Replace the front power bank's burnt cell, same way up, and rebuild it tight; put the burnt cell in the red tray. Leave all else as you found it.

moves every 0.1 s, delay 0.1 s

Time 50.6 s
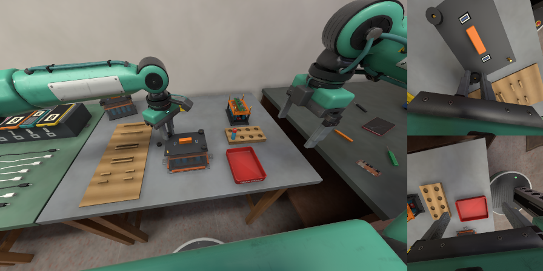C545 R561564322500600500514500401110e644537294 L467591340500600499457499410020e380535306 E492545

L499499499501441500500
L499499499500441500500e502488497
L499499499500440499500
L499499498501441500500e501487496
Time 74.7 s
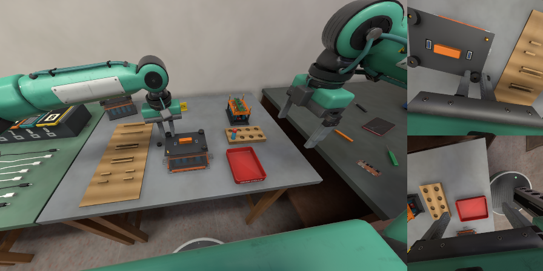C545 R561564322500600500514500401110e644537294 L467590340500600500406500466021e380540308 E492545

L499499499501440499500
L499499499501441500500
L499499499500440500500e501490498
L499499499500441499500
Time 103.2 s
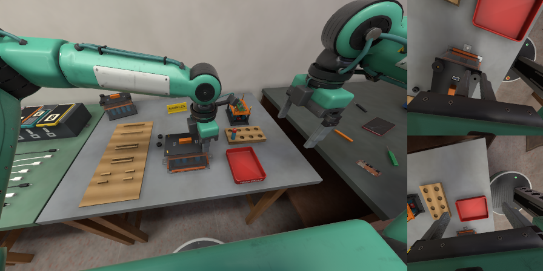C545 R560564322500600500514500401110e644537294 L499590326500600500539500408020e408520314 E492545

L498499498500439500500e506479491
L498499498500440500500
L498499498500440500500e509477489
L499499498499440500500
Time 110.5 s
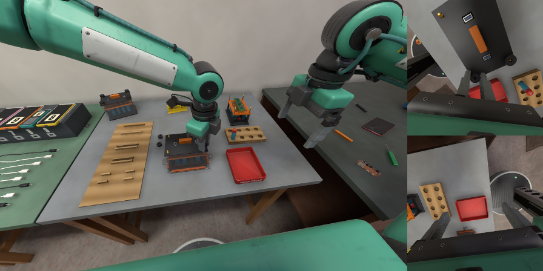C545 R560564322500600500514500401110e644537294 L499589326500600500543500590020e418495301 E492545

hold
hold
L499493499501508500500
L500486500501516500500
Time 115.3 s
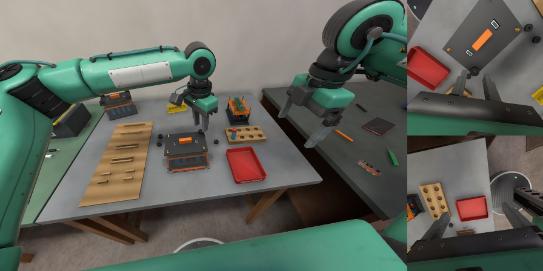C545 R560564322500600500514500401110e644537294 L496584344500600500435500576034e407537320 E492545

hold
hold
L500507498
L500514498499500500500
L500516499
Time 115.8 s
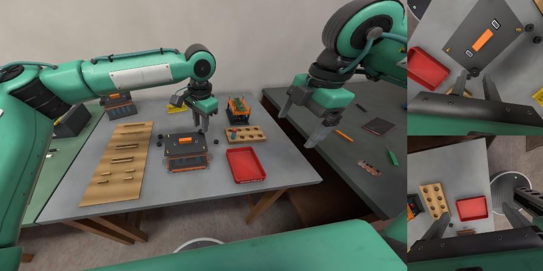C545 R560564322500600500514500401110e644537294 L496586344500600500435500576034e407537320 E492545

L500513500
L499507499
L499502498501500500466
hold
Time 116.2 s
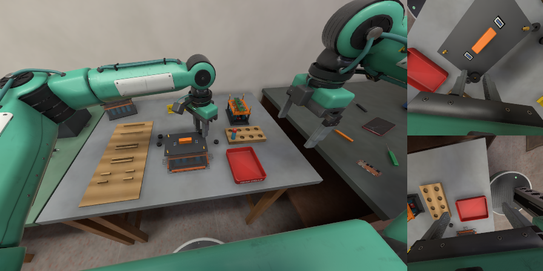C545 R560564322500600500514500401110e644537294 L496590344500600499435501576033e407541321 E492545

L499499499500500500500
hold
L499499499500496500500
L499499499500475500500e501494499
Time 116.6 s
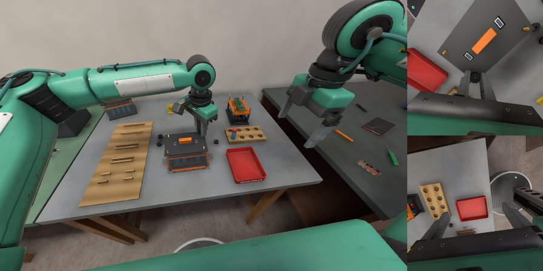C545 R560564322500600500514500401110e644537294 L496591344500600500435500576020e406541321 E492545

L499499499500453500500
L499499499500442500500e501489498
L499499499500440500500
L499499499500441500500e502489498
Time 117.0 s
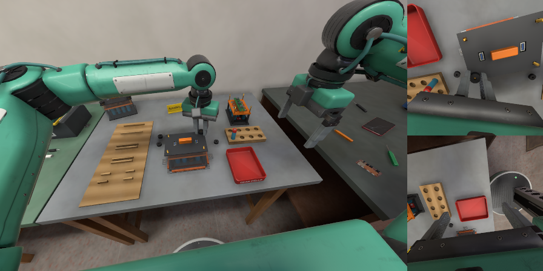C545 R560564322500600500514500401110e644537294 L496591344500600499401500516020e407537320 E492545

L499499499500441500500
L499499499500440500500e502488497
L499499499500440500500
L499499499500440500500e502486496
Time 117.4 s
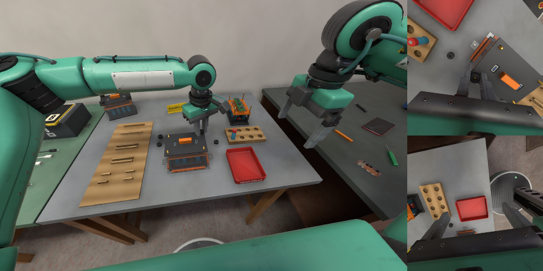C545 R560564322500600500514500401110e644537294 L497591344500600499426499433020e407532319 E492545

L499499499500440500500
L499499499500440500500e503486496
L499499498500441500500
L499499498500441500500e504484495
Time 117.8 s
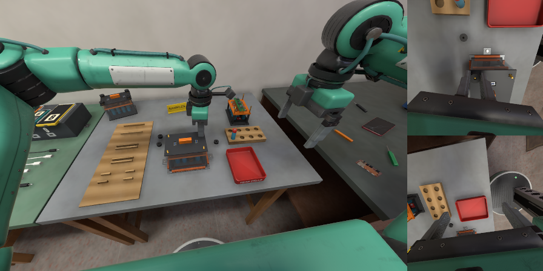C545 R560564322500600500514500401110e644537294 L497591344500600499507499400020e408526317 E492545

L499499498500441500500
L499499498500441500500e506483494
L499499498500440500500
L499499498500441500500e508482493
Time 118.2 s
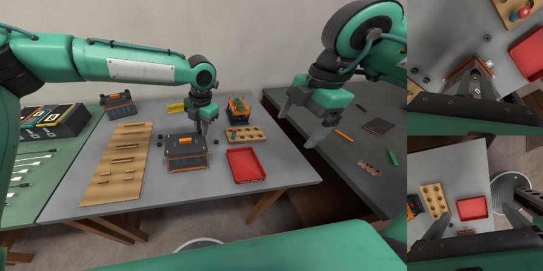C545 R560564322500600500514500401110e644537294 L497591344500600499582500443020e410519314 E492545

L499499498500441500500
L499499498500440500500e510481492
L499499498500441500500
L500499498500441500500e513480491
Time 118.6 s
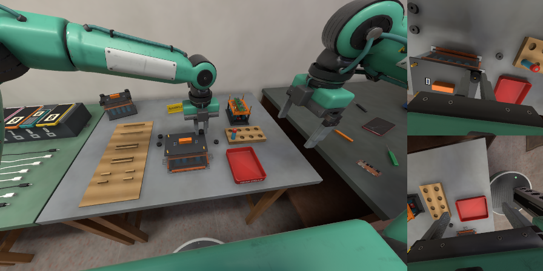C545 R560564322500600500514500401110e644537294 L496590345500600499596500528020e413510311 E492545

L500499498500441500500
L500499498500441500500e516479489
L500499498500444500500
L500499498500466500500
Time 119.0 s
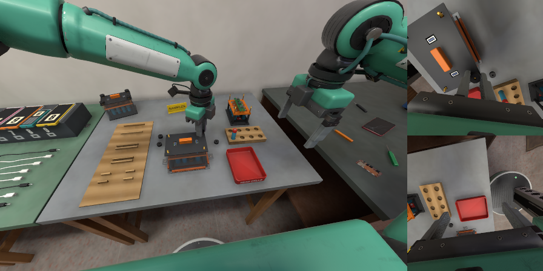C545 R560564322500600500514500401110e644537294 L496591345500600499538500592020e419501306 E492545

L500499498500488500500
hold
hold
L499499498500500500510
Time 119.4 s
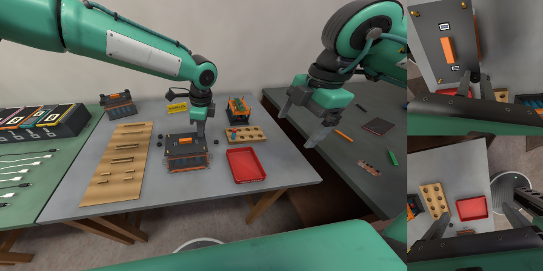C545 R560564322500600500514500401110e644537294 L496590344500600500518500598020e421498304 E492545

L499499499500500500509
L500499499
hold
L499499499500505500500
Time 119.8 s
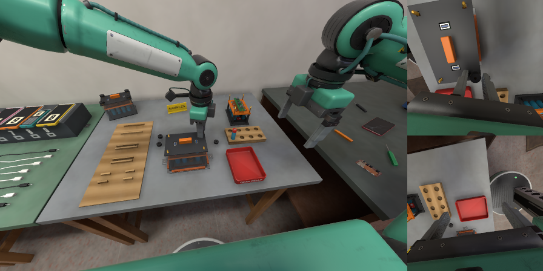C545 R560564322500600500514500401110e644537294 L497591344500600499518501598029e421498304 E492545

L499499499500525500500e494510506
L499499499500547500500
L498499499500558500500e486522513
L498499500500560500500
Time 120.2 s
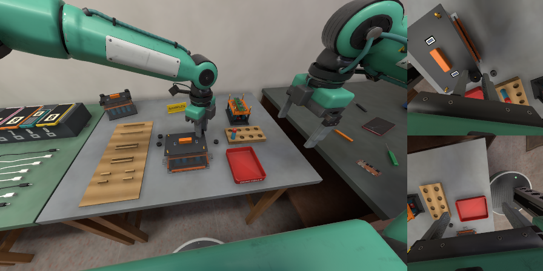C545 R560564322500600500514500401110e644537294 L497590344500600499561501579029e418502307 E492545

L499499499500560500500e489522512
L500500499500559500500
L500499499500559500500e492521510
L499500499500560500500
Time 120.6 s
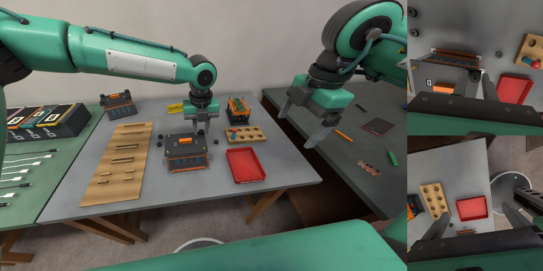C545 R560564322500600500514500401110e644537294 L497591344500600499600500501029e413511311 E492545

L499499499500559500500e494519508
L499500498500560500500
L499499499500560500500e496518507
L499499499500559500500
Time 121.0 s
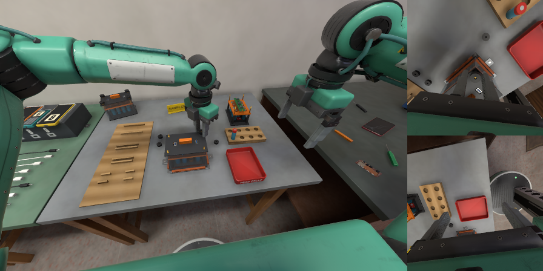C545 R560564322500600500514500401110e644537294 L497591344500600499563499423029e409520315 E492545

L500499499500560500500e498517506
L499500498501559500500
L499499498501560500500e497514504
L499499499500560500500
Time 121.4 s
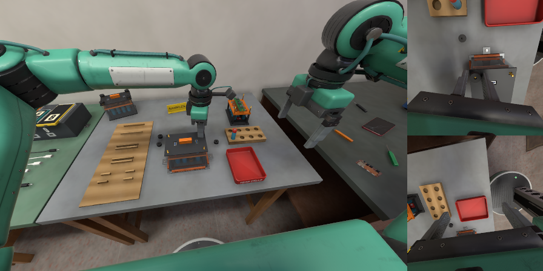C545 R560564322500600500514500401110e644537294 L496591344500600500479500402029e408527317 E492545

L499499499500560500500e500515505
L499500499500559500500
L499499499500560500500e501513504
L499499499501560500500
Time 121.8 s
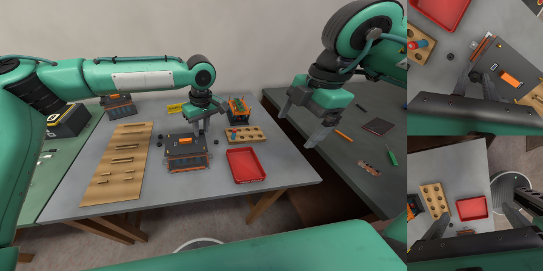C545 R560564322500600500514500401110e644537294 L497591344500600499411500455029e407533319 E492545

L499500499501560500500e500511503
L499500499500560500500
L499499499500559500500e502511503
L500499499500555500471
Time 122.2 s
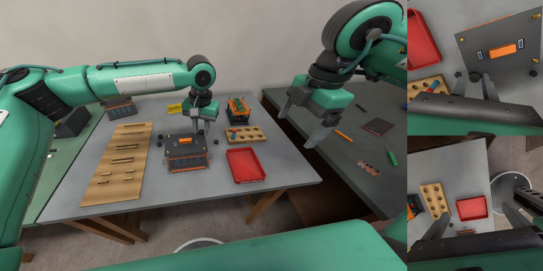C545 R560564322500600500514500401110e644537294 L496591344500600499410500543029e407538320 E492545

L499499499500534500500
L499499499500512500500
hold
L499499498500496500500
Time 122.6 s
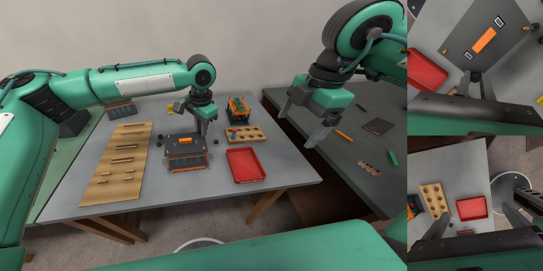C545 R560564322500600500514500401110e644537294 L497590344500600499435500576021e407541321 E492545

L499499498500475500500e500494499
L499499499500453500500
L499499499500443500500e501490498
L499499498500441500500
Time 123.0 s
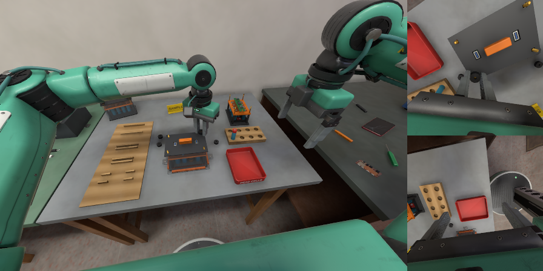C545 R560564322500600500514500401110e644537294 L497591344500600499407500538021e407539320 E492545

L499499498500441500500e500489497
L499499498500440500500
L499499499500440500500e502488497
L499499499500441500500
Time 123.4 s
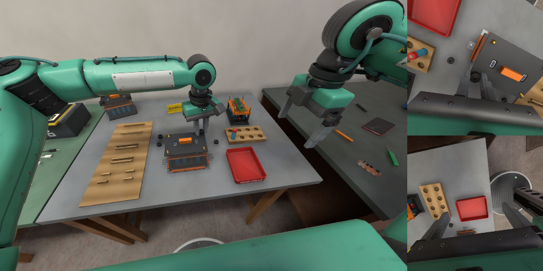C545 R560564322500600500514500401110e644537294 L497590344500600499413499451021e407534319 E492545

L499499499500440500500e502487497
L499499499500440500500
L500499499500441500500e504485496
L500499499500441500500
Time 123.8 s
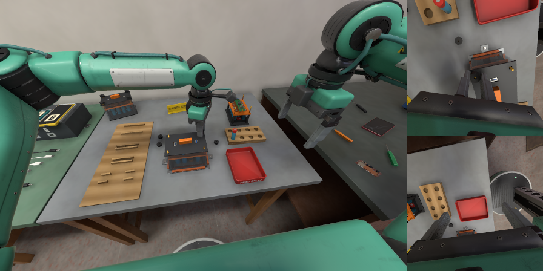C545 R560564322500600500514500401110e644537294 L497591344500600499484499401021e407528318 E492545

L500499499500441500500e505485495
L500499499500440500500
L500499499500440500500e506484495
L500499499500440500500
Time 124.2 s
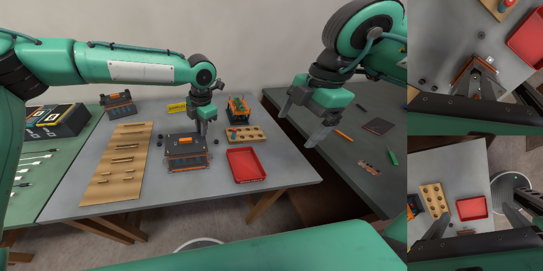C545 R560564322500600500514500401110e644537294 L497590344500600499567499426021e409521315 E492545

L500499499500441500500e506482493
L499499499500441500500
L499499499500440500500e509481492
L499499499500441500500
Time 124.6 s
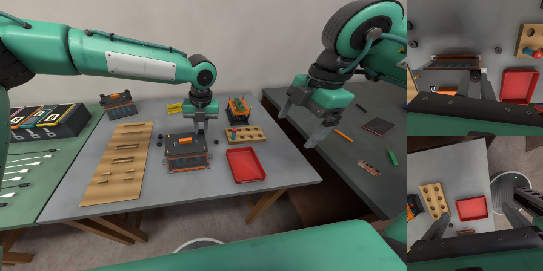C545 R560564322500600500514500401110e644537294 L497590344500600499600500506021e412513312 E492545

L500499498500440500500e512480491
L500499498500440500500
L500499498500440500500e515479489
L499499498500445500500
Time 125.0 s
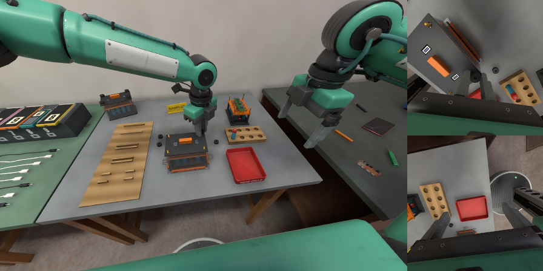C545 R560564322500600500514500401110e644537294 L497590344500600499557500582021e416504308 E492545

L499499499500466500500
hold
L499499499500498500500
hold
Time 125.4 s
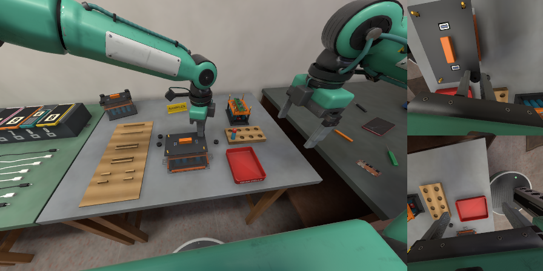C545 R560564322500600500514500401110e644537294 L496590344500600499519500598021e420499305 E492545

hold
L499499499500500500510
L499499499500500500508
hold
hold
